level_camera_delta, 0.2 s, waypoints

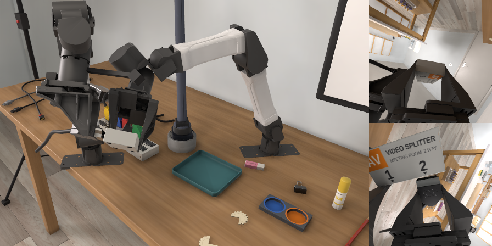R -184 323 530, -5 77 -64, 6 -63 -77, 46. L -128 392 592, -10 32 -94, 98 19 -4, 60. Camera 618, 1 49 87, 100 -1 0

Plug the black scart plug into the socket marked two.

R505500496500500500490 L500501500500502499490
